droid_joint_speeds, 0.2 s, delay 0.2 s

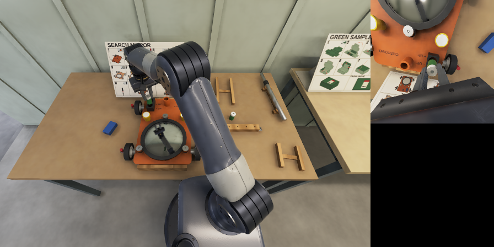R joints -35 54 54 0 73 5, 539 338 145, -1 0 -100, -50 87 0, 25. Torso joints 463. Base. Head 0 57. Camera 11 154 716, 54 0 -84, 0 -100 0

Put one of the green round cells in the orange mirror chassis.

[0.00, 0.07, 0.06, 0.00, -0.13, 0.00, 0.91, 0.000, 0.000, 0.000, 0.00, 0.00, 0.00]
